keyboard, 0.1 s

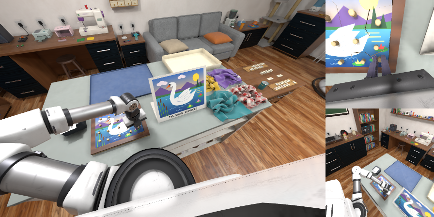R -145 574 298, 0 100 0, 84 0 55, 10. Base. Camera 612, 0 80 60, 100 0 0

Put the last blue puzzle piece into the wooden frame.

> z15
